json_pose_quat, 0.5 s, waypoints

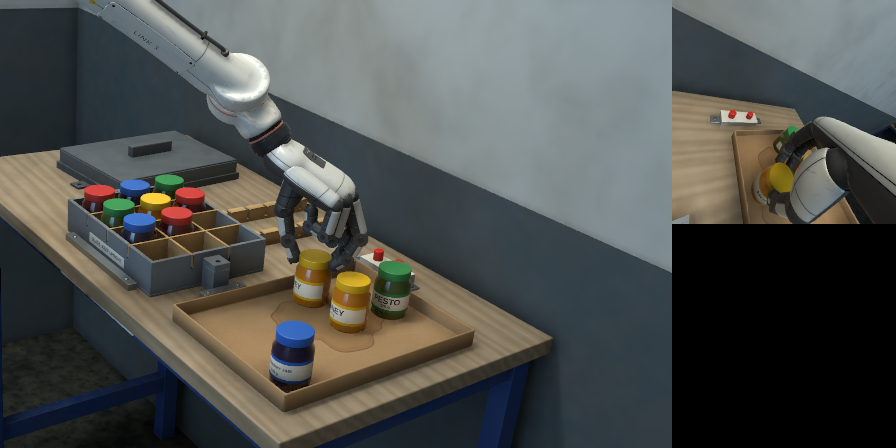R 701 -167 85, 2 -2 -100, 83 -56 3, 43, tips 22 33 176, 34 98 178, 9 98 178, -14 58 83, -30 58 75. Base. Camera 9 -1335 690, 49 79 -38, 87 -48 12
{"arm": {"position": [0.701, -0.167, 0.085], "rotation": [0.013, 0.882, 0.471, 0.006], "gripper": 0.043, "thumb": [0.022, 0.033, 0.176], "index": [0.034, 0.098, 0.178], "middle": [0.009, 0.098, 0.178], "ring": [-0.014, 0.058, 0.083], "little": [-0.030, 0.058, 0.075]}, "base": [0.000, 0.000, 0.000]}

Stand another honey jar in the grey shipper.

{"arm": {"position": [0.698, -0.159, 0.160], "gripper": 0.028, "thumb": [0.022, 0.051, 0.172], "index": [0.033, 0.090, 0.176], "middle": [0.008, 0.089, 0.175], "ring": [-0.014, 0.060, 0.080], "little": [-0.030, 0.059, 0.073]}}
